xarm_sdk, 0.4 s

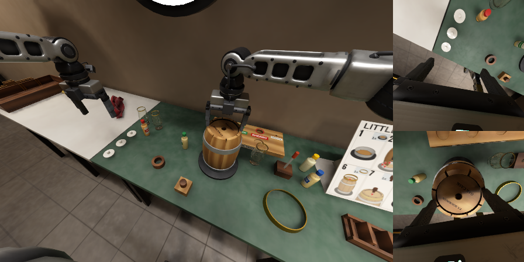R 493 -29 237, 0 0 -100, -7 -100 0, 110. L 469 451 253, 0 0 -100, 0 -100 0, 110. Base. Camera 121 13 548, 72 12 -69, 16 -99 0
right.set_servo_cartesian([493.5, -29.5, 236.8, 179.8, 0.1, -4.0])
right.set_gripper_position(850)
left.set_servo_cartesian([469.5, 450.8, 253.0, -180.0, 0.0, 0.1])
left.set_gripper_position(850)
base.move(0.0, 0.0, 0.0)

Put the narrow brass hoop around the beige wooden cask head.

right.set_servo_cartesian([483.0, -44.6, 259.0, 180.9, 0.1, -7.9])
right.set_gripper_position(563)
